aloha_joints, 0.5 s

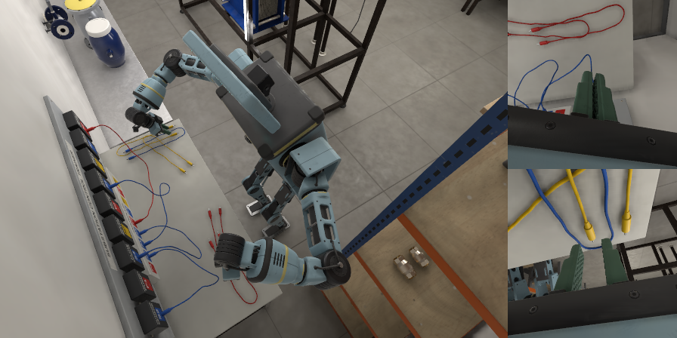R joints 86 65 -87 89 93 -98 -154, 372 -442 838, -50 2 -87, -5 -100 0, 24. L joints 114 69 -66 109 100 -112 17, 427 382 1139, 6 -3 -100, 42 91 0, 3. Torso joints 454. Base. Camera 452 580 2128, -24 -41 -88, -86 51 -1
[1.992, 1.204, -1.154, 1.900, 1.738, -1.947, 0.304, 0.03, 1.509, 1.137, -1.513, 1.545, 1.629, -1.706, -2.680, 0.22, 0.454, 0.000, 0.000, 0.000]

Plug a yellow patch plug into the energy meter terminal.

[1.992, 1.200, -1.154, 1.897, 1.737, -1.947, 0.306, 0.06, 1.491, 1.140, -1.516, 1.554, 1.623, -1.685, -2.676, 0.22, 0.454, 0.000, 0.000, 0.000]
